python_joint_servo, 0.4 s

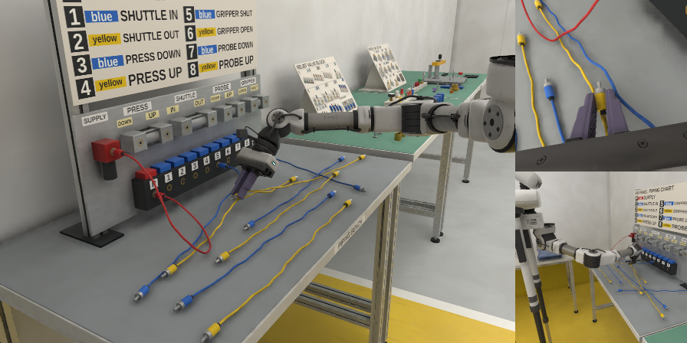R joints 56 79 -91 80 -62 62 -62, 849 -1 51, 17 68 -71, 97 -25 0, 14. Torso joints 683. Base. Camera 231 880 488, 50 -80 -33, -85 -53 -3
arm.servo_j([0.971, 1.373, -1.581, 1.395, -1.090, 1.077, -1.084])
arm.gripper.move(0.014)
torso.move(0.683)
base.move(0.000, 0.000, 0.000)

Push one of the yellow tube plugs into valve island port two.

arm.servo_j([1.043, 1.459, -1.659, 1.594, -1.234, 0.813, -0.666])
arm.gripper.move(0.000)
